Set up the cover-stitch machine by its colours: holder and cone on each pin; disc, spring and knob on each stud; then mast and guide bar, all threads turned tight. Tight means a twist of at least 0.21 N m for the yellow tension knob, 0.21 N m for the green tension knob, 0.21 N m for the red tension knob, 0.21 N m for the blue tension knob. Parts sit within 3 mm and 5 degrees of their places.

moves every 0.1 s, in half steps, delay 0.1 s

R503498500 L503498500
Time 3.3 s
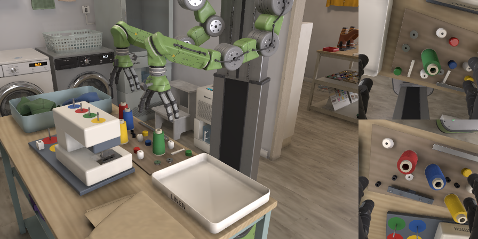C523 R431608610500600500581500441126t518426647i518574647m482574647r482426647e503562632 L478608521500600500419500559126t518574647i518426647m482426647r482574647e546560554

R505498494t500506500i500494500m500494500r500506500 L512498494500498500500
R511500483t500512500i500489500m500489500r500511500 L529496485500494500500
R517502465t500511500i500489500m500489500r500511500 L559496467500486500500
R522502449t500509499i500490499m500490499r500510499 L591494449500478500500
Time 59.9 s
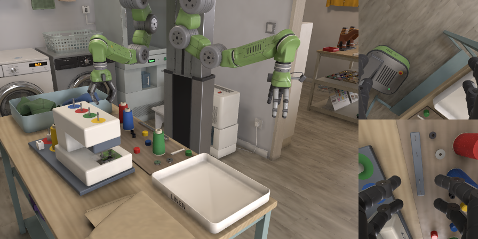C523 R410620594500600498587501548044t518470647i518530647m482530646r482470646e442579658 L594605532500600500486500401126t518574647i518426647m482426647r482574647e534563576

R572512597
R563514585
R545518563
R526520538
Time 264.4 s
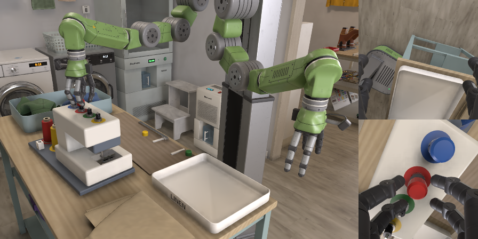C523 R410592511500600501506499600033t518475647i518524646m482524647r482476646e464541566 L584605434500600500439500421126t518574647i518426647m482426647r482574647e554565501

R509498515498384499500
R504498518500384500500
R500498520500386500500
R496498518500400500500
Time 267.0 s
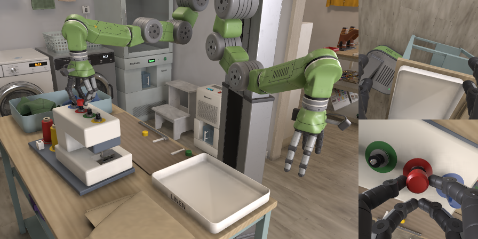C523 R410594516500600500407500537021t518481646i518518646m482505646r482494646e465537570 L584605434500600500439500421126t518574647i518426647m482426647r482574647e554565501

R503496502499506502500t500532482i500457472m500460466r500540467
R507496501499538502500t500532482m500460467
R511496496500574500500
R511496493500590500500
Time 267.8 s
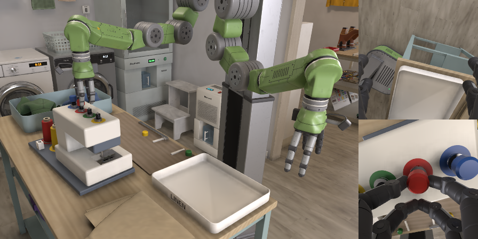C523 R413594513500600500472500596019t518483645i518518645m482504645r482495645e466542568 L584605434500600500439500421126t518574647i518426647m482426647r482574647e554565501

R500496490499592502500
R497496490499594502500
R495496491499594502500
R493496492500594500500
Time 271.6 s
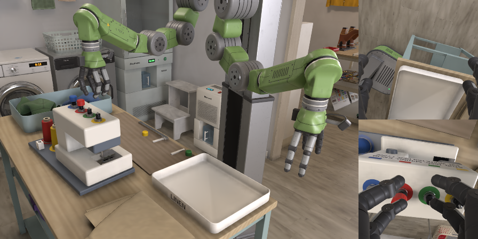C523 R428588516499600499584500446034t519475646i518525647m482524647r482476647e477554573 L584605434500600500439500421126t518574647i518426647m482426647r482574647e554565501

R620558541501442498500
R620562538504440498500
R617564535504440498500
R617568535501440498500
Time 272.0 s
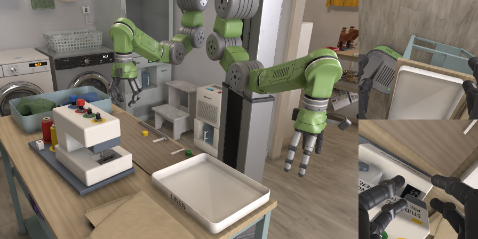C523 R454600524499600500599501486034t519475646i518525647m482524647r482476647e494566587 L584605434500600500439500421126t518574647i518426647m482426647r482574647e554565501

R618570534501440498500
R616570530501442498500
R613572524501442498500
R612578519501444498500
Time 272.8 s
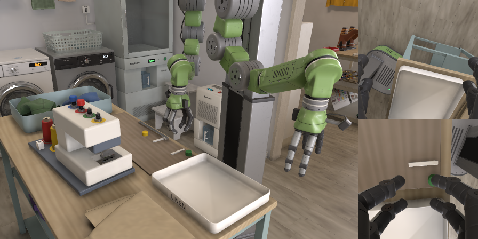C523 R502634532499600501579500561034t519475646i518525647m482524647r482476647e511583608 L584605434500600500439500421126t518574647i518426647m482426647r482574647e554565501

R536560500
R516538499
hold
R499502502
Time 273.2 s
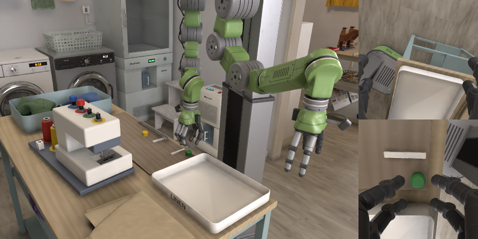C523 R509645532499600500576500565034t519475646i518525647m482524647r482476647e512585609 L584605434500600500439500421126t518574647i518426647m482426647r482574647e554565501

hold
hold
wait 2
R497500500
Re499464494
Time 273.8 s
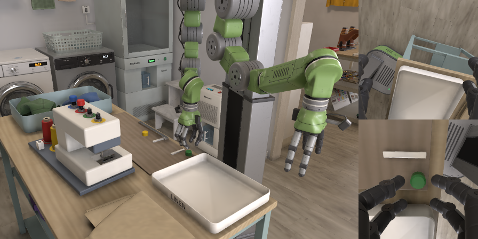C523 R509645532500600500576500565034t519475646i518525647m482524647r482476647e512585609 L584605434500600500439500421126t518574647i518426647m482426647r482574647e554565501

hold
hold
R502514501t500504500i500495500m500495500r500505500
R500530503
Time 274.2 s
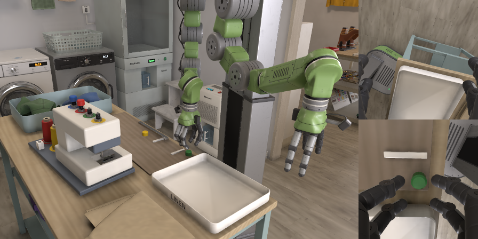C523 R508645532500600500576500564033t519476646i518525646m482524647r482476647e512585609 L584605434500600500439500421126t518574647i518426647m482426647r482574647e554565501

R500538503t500504500i500495500m500495500r500505500
R500538503t500504500i500495500m500496500r500504500
R500530503t500503499i500495498m500494498r500506498
R499520502t500513495i500480492m500479492r500520492
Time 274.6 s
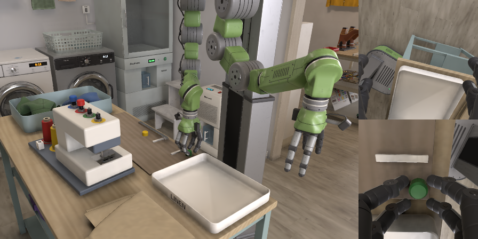C523 R509654532500600500576500564021t519481646i518518646m482518647r482482647e512587609 L584605434500600500439500421126t518574647i518426647m482426647r482574647e554565501

R500510503t500501500i500498500m500497500r500502500
Rt500508498i500489496m500489496r500511496
R500500503t500495503i500510504m500511504r500490504
Ri500510504r500489503
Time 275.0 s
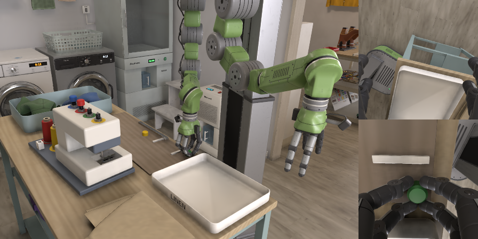C523 R509656532500600500576500565006t519488645i518510644m482508644r482491644e512587609 L584605434500600500439500421126t518574647i518426647m482426647r482574647e554565501

Rt500498502i500508503m500504503r500495503
Rt500504501i500502501m500497501r500503501
Rt500505500i500499500m500494500r500505500
Rt500506500m500494500r500506500
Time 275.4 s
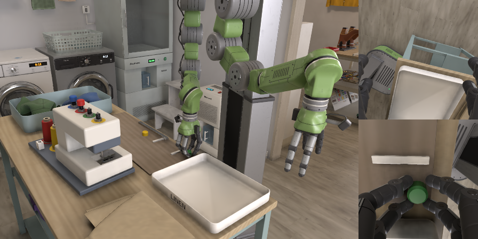C523 R509656532500600500576500565013t519488647i518517647m482512647r482487647e512587609 L584605434500600500439500421126t518574647i518426647m482426647r482574647e554565501

Rt500506500m500494500r500506500
Rt500505500m500494500r500506500
Ri500499499m500497499r500504499
Rt499505498i500492498m500492497r500507497
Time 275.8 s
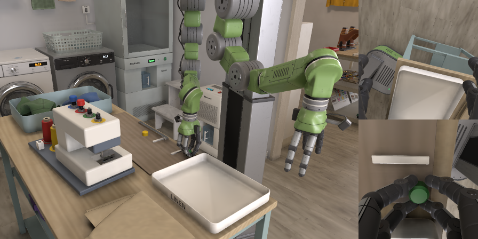C523 R509655532500600500576500565007t519493647i518516647m482508648r482492647e512587609 L584605434500600500439500421126t518574647i518426647m482426647r482574647e554565501

R499498502t499507497i500489497m500489495r500510496
R497486500r500509496
R496468499500498500500
R481448492500492500500m500489496
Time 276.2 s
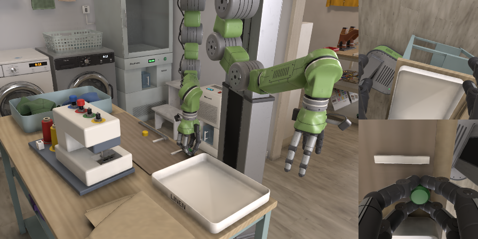C523 R508652532500600500576500565000t519496646i518510645m482507647r482494646e511587609 L584605434500600500439500421126t518574647i518426647m482426647r482574647e554565501

R462430483500486500500
R444416474500470500500i500495498
R428408469502452501500t500505498
R419408465502432501500
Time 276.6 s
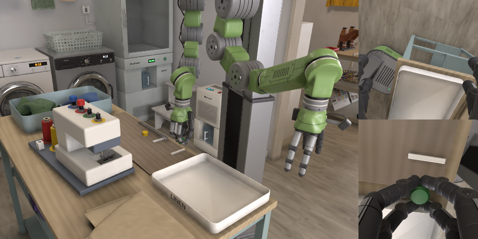C523 R497635526500600500560500580000t519496646i518510645m482506647r482494646e509582602 L584605434500600500439500421126t518574647i518426647m482426647r482574647e554565501

R413410462500418500500
R409414464500412500500
R407418466502408501500
R403422468500408503500
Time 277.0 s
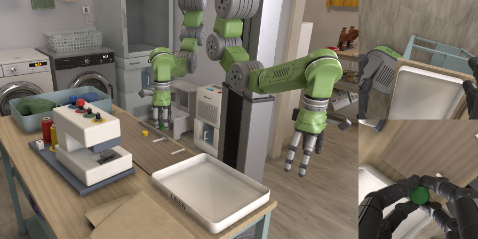C523 R477616518500600500499500600000t519496646i518510645m482506647r482494646e502571589 L584605434500600500439500421126t518574647i518426647m482426647r482574647e554565501

R401424468499408502500
R398428469500408500500
R395430472499408502500
R394434473499408502500
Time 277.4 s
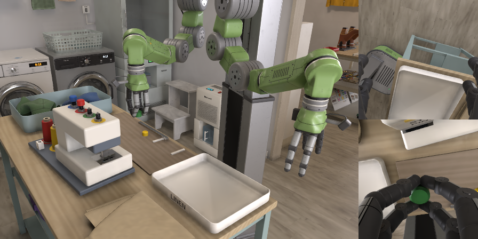C523 R454600510501600500436500577000t519496646i518510645m482506647r482494646e490555576 L584605434500600500439500421126t518574647i518426647m482426647r482574647e554565501

R394438473499412502500
R391442474499424502500
R394452473499440502500
R409472477499460502500
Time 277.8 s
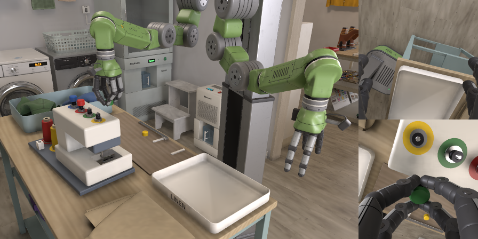C523 R430588504501600501405501530000t519496646i518510645m482506647r482494646e475537565 L584605434500600500439500421126t518574647i518426647m482426647r482574647e554565501

R427492483499478502500
R455512490499488502500
R478526496
R496522499
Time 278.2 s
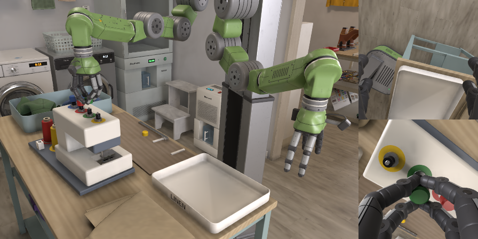C523 R419589501501600501402501519000t519496646i518510645m482506647r482494646e467532561 L583605434500600500439500421126t518574647i518426647m482426647r482574647e554565501

hold
hold
R503500502499500502500
hold
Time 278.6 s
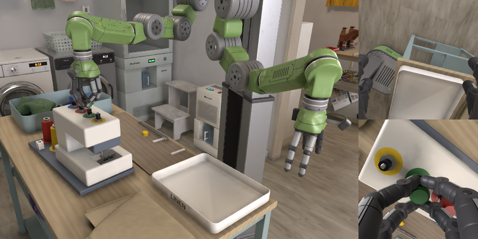C523 R419590500500600500402500519000t519496646i518510645m482506647r482494646e467533561 L584605434500600500439500421126t518574647i518426647m482426647r482574647e554565501

hold
hold
hold
R504498505
hold
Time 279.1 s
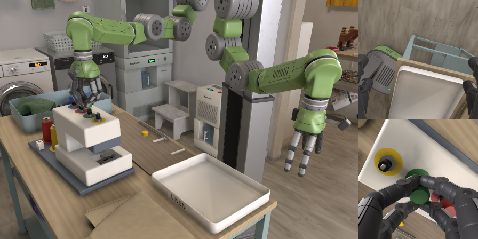C523 R419591500500600500402500519000t519496646i518510645m482506647r482494646e467533561 L584605434500600500439500421126t518574647i518426647m482426647r482574647e554565501

hold
hold
R503504502
R505510504
R505512504
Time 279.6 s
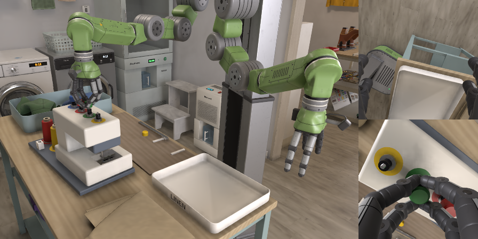C523 R419592501500600500402500519000t519496646i518510645m482506647r482494646e468534561 L584605434500600500439500421126t518574647i518426647m482426647r482574647e554565501

R503510502500506500500
R502506504500536500500i500494498r500509496
R502506504500570500500
R502504501500596500500
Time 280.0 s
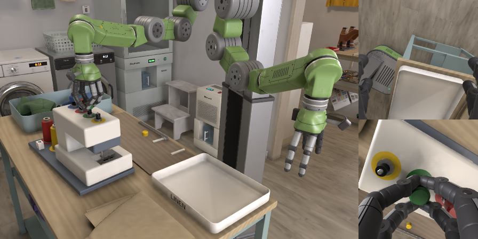C523 R419593500500600500410500544000t519497646i518509645m482504647r482496646e467536561 L584605434500600500439500421126t518574647i518426647m482426647r482574647e554565501

R502502501500612500500m500491496r500507497
R500500503498618499500t499504498
R500500503500618500500
R500500503500618500500
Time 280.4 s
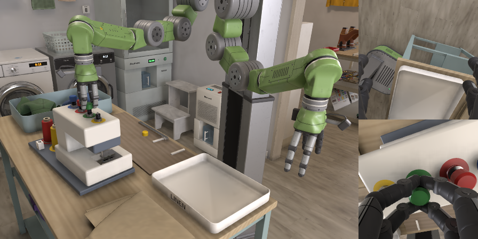C523 R419593500500600500475500597000t519497646i518508645m482503646r482497645e467540560 L584605434500600500439500421126t518574647i518426647m482426647r482574647e554565501

R500500503500618500500
R500500503500618500500
R500500503500618500500
R500502503500618500500
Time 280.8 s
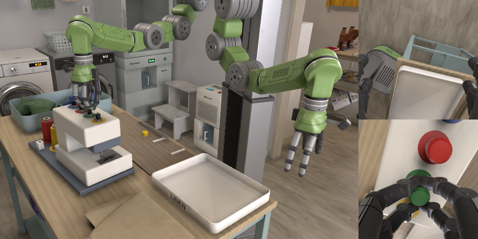C523 R419593500500600500560500580000t519497646i518508645m482503646r482497645e466543560 L584605434500600500439500421126t518574647i518426647m482426647r482574647e554565501

R501500506500618500500
R501500506500616500500
R501502506500618500500
R501500506500618500500
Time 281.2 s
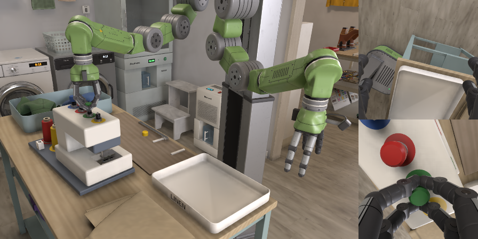C523 R419594500500600500599500515000t519497646i518508645m482503646r482497645e466545560 L584605434500600500439500421126t518574647i518426647m482426647r482574647e554565501

R501500506500618500500
R502502504500618500500
R504500505500618500500
R504500505500618500500
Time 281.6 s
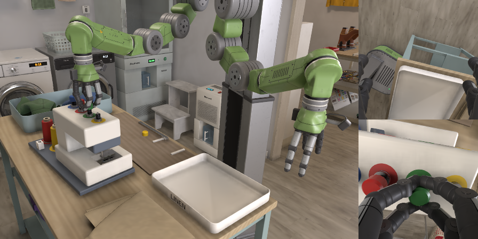C523 R419594501500600500574500433000t519497646i518508645m482503646r482497645e466547560 L584605434500600500439500421126t518574647i518426647m482426647r482574647e554565501

R504502505500618500500
R504500505500616500500
R505500504500618500500
R505502504500618500500
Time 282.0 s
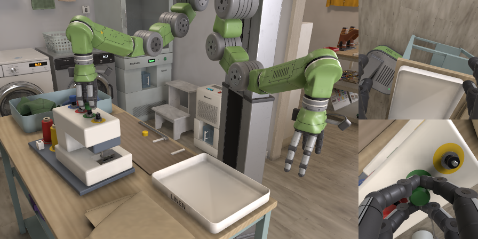C523 R419594501500600500483500401000t519497646i518508645m482503646r482497645e466549560 L584605434500600500439500421126t518574647i518426647m482426647r482574647e554565501

R505500504498618499500
R503500502498618499500
R503502502500616500500
R503500502500604500500
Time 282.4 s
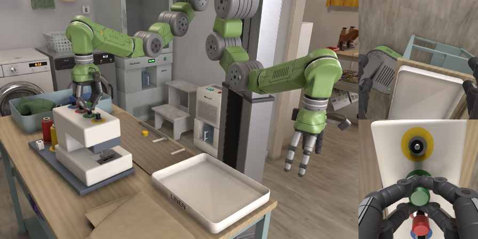C523 R419594501500600500413500451000t519497646i518508645m482504646r482497645e466550559 L584605434500600500439500421126t518574647i518426647m482426647r482574647e554565501

R503500502500586500500
R503502502500550500500
R503500502500518500500
hold
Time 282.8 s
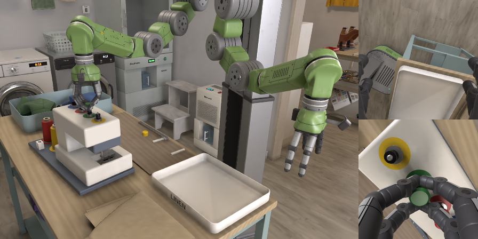C523 R419594501500600500401500489000t519497645i518508645m482504646r482497645e466550559 L584605434500600500439500421126t518574647i518426647m482426647r482574647e554565501

hold
R500498503
R500494503t499500500i500499500m500497498r500502499
R500494503t499493500i500503501m500505499r500494500
R500494503500492500500t499489501i500506502m500511500r500489501
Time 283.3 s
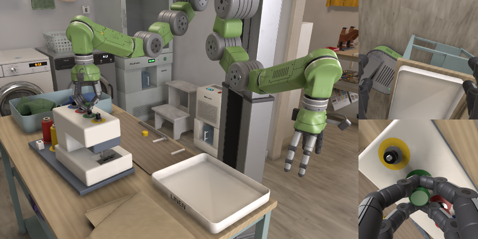C523 R419593501500600500401500490000t519496646i518508645m482504646r482497645e466550559 L584605434500600500439500421126t518574647i518426647m482426647r482574647e554565501

R500494503500458500500t500489501i500507502m500512501r500488502
R500498503500422500500t500492501i500506501m500510501r500490501
R502500504500398500500t500497500i500503500r500496500
R502498504498388499500i500501500m500501500
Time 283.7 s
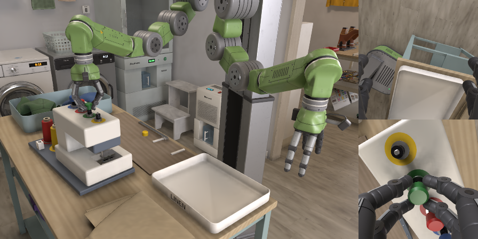C523 R419593501500600501408500460014t519485647i518515647m482515647r482485647e466549559 L584605434500600500439500421126t518574647i518426647m482426647r482574647e554565501

R502498504498384499500t500501500m500499500r500501500
R500498503500382500500
R500498503500382500500i500499500
R503498502500384500500
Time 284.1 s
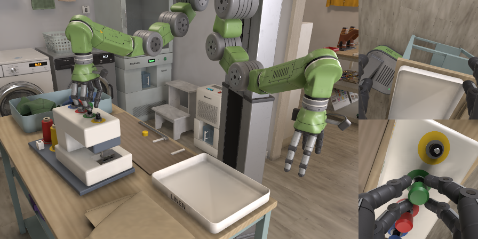C523 R419593501500600500482500402015t518485647i518516647m482516647r482485646e466548559 L584605434500600500439500421126t518574647i518426647m482426647r482574647e554565501

R503498502499384502500
R503498502500382500500
R502498504500382500500
R500498503500382500500
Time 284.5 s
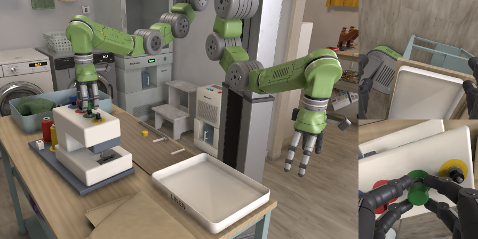C523 R419593500500600500565500424014t518485647i518515647m482515647r482485646e466547560 L584605434500600500439500421126t518574647i518426647m482426647r482574647e554565501

R500500503500382500500
R503498502500382500500
R502498504500382500500
R502498504500382500500
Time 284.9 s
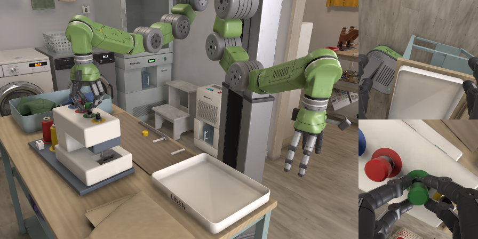C523 R419593500500600500600500492014t518485647i518515647m482515647r482485646e466545560 L584605434500600500439500421126t518574647i518426647m482426647r482574647e554565501

R502498504499384502500
R503498502499384502500
R503498502500382500500
R500498503500382500500
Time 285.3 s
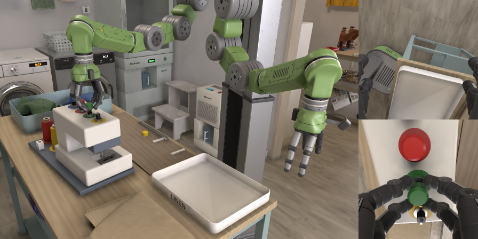C523 R419593501500600500561500579014t518485647i518515647m482515647r482485646e467542560 L584605434500600500439500421126t518574647i518426647m482426647r482574647e554565501

R500498503500382500500
R502498504500382500500
R502498504500382500500
R502498504500384500500
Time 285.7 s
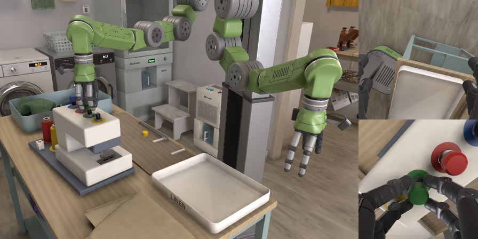C523 R419593500500600500487500599014t518485647i518515647m482515647r482485646e467540561 L584605434500600500439500421126t518574647i518426647m482426647r482574647e554565501

R503498502500384500500
R502498504500384500500
R502498504498390499500
R500498503498406499500
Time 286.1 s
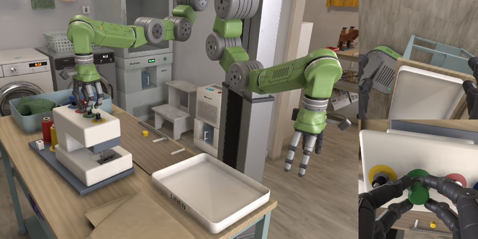C523 R419593501500600500415500553014t518485647i518515647m482515647r482485646e467536561 L584605434500600500439500421126t518574647i518426647m482426647r482574647e554565501

R500498503500444500500
hold
hold
hold
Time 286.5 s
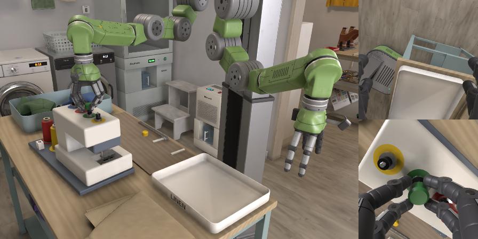C523 R419593501500600500401500511014t518485647i518515647m482515647r482485646e467533561 L584605434500600500439500421126t518574647i518426647m482426647r482574647e554565501

Rt500505500i500495500m500495500r500504500
hold
Rt500505500i500495500m500495500r500504500
Rt500505500i500495500m500495500r500504500
Rt500505500i500494500m500495500r500504500
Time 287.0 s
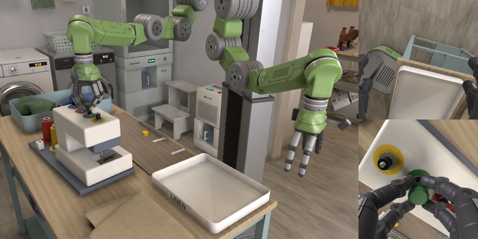C523 R419593501500600500401500511004t518490647i518511647m482510647r482489646e467533561 L584605434500600500439500421126t518574647i518426647m482426647r482574647e554565501

Rt500501500i500494500m500495500r500505500
Rm500499499r500505500
Rt500503498i500496498m500496498r500502499
Rt500509497i500490495m500491496r500507497
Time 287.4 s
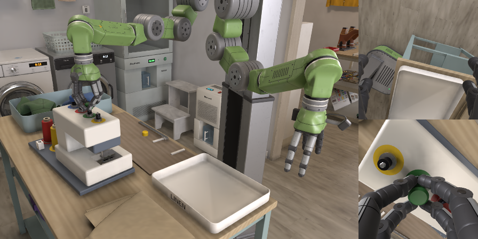C523 R419593501500600500401500511000t519492647i518507648m482508647r482493647e467533561 L584605434500600500439500421126t518574647i518426647m482426647r482574647e554565501

Rt500512495i500484492m500485493r500512493
R502498504500520500500t500513494i500483491m500483492r500514492
R502498504499556502500i500482491r500514493
R502498504499588502500
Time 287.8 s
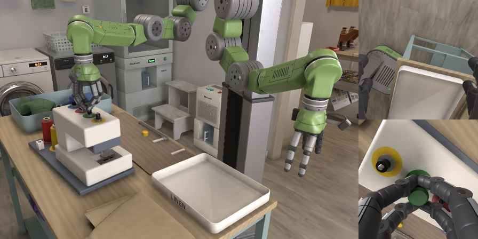C523 R419593501500600500405500530000t519494646i518506647m482506646r482494645e467535561 L584605434500600500439500421126t518574647i518426647m482426647r482574647e554565501

R503498502500606500500i500483491
R503500502500614500500
R503500502500618500500
R503498502500618500500
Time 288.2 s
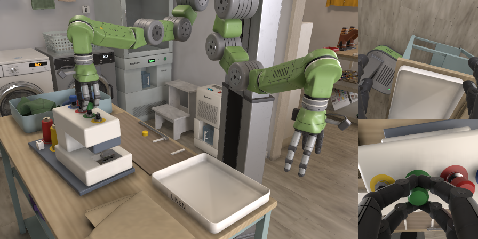C523 R419593501500600500449500586000t519494646i518505647m482506646r482494645e467538561 L584605434500600500439500421126t518574647i518426647m482426647r482574647e554565501

R503498502500618500500
R502498504500618500500
R502498504500618500500
R503500502500618500500
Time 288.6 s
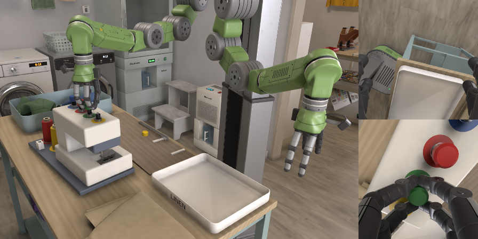C523 R419593501500600500535500594000t519494646i518505647m482505646r482494645e467541560 L584605434500600500439500421126t518574647i518426647m482426647r482574647e554565501

R502500504499618502500
R502498504500616500500
R500500503500618500500
R500500503500618500500
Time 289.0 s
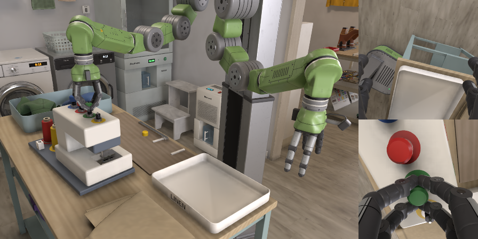C523 R419594500500600500598500522000t519494646i518505647m482505646r482494645e466545560 L584605434500600500439500421126t518574647i518426647m482426647r482574647e554565501

R502498504500618500500
R502498504500618500500
R500500503500618500500
R502498504500618500500
